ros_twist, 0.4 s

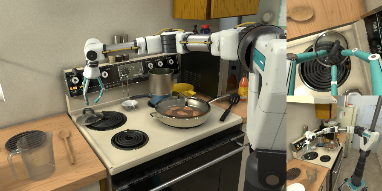R 751 -460 121, 22 -8 -97, -5 -100 7, 42, tips 0 -27 200, 24 13 200, -24 14 199. Base. Camera 201 616 601, 22 -90 -37, -97 -22 -4

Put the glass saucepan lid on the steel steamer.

twist: {linear: {x: 0.001, y: -0.001, z: -0.003}, angular: {x: 0.00, y: 0.00, z: 0.00}}
gripper: {position: 0.042}
thumb: {thumb_x: 0.000, thumb_y: 0.000, thumb_z: 0.000}
index: {index_x: 0.000, index_y: 0.000, index_z: 0.000}
middle: {middle_x: 0.000, middle_y: 0.000, middle_z: 0.000}
cmd_vel: {linear: {x: 0.000, y: 0.000}, angular: {z: 0.000}}
